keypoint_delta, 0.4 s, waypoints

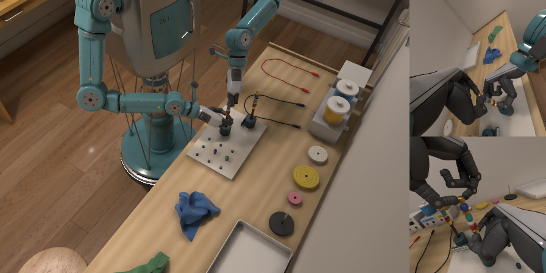R 145 1026 847, 70 50 51, 59 0 -81, 1, tips 18 34 106, 19 55 108, 6 45 62. L 142 943 845, 1 100 1, -5 -1 100, 2, tips 18 -34 106, 18 -57 108, 7 -44 65. Base. Camera 1133, 4 81 59, 100 -5 0

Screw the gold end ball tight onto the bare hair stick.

R500500500503500496497500503t501507497i502493496m500500500 L500501499509500491490500505t501493497i501506497m500499498 B500500500
